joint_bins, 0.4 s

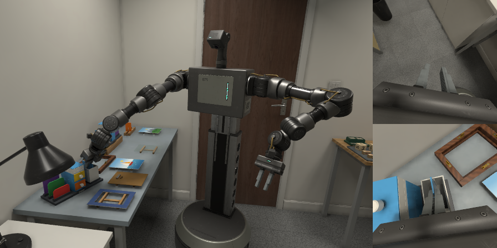R joints 84 -7 132 45 17 44 113, 677 -456 845, -1 -58 -82, -100 3 -1, 2. L joints 87 70 -118 122 -28 -33 -72, 490 376 885, 55 -15 -82, -26 -97 0, 26. Torso joints 765. Base. Camera 1419 506 1397, -85 -45 -28, -48 88 3

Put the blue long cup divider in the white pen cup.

128 128 128 128 128 128 128 28 128 128 128 128 128 128 128 61 128 128 128 128
